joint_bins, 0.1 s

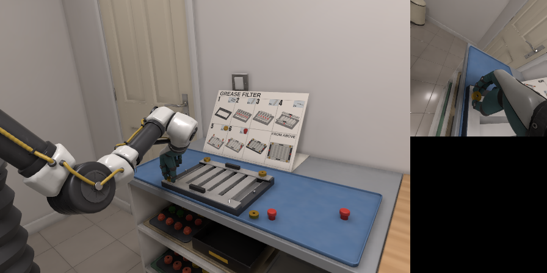R joints 23 19 85 48 -83 -50, 524 -265 898, 2 3 -100, 63 78 4, 17, tips 13 30 124, 25 61 125, 6 64 125, -10 40 64, -21 40 58. Torso joints 441. Base. Camera -164 -690 1284, 88 37 -30, 36 -93 -7

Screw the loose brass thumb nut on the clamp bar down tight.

122 126 135 118 135 143 2 128 128 128 128 127 127 128 127 127 128 128 127 128 128 128 128 128 128 128
